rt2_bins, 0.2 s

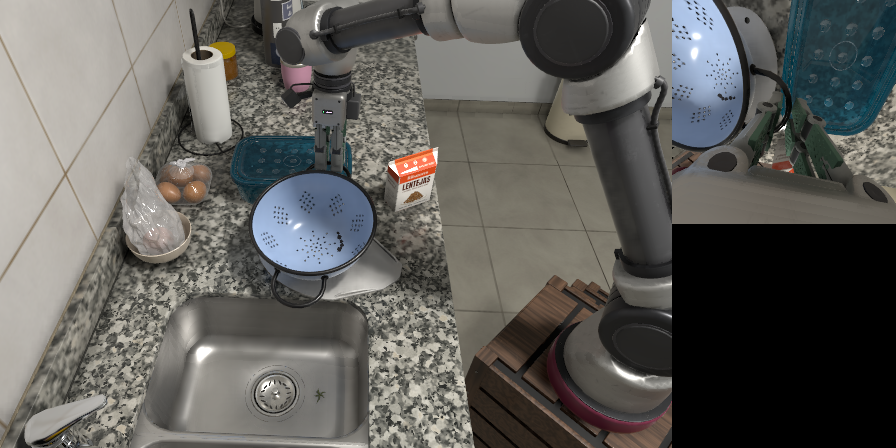R 352 -648 129, 7 6 -100, -79 -61 -9, 15. Camera 861 -99 732, -48 -50 -72, -73 68 2

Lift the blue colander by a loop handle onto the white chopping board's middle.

0 122 123 114 122 136 128 254
